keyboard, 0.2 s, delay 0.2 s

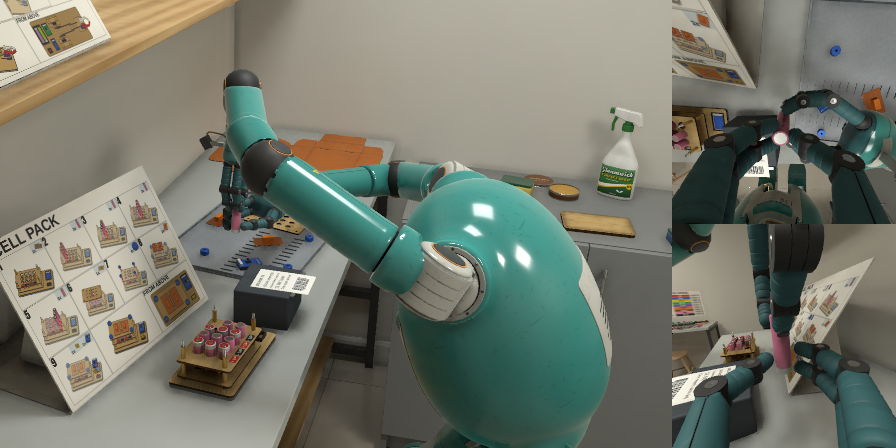R -162 716 1562, -49 0 -87, -87 -1 49, 22, tips 0 -20 145, 12 19 147, -12 19 146. L -162 668 1557, -2 100 -7, 29 8 95, 8, tips 0 12 145, 12 -13 146, -12 -13 146. Base. Camera 858, 2 41 91, 100 -6 0

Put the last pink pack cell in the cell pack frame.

R> d8 w17 i3 l2 L> a5 r2 s21 q1 x8
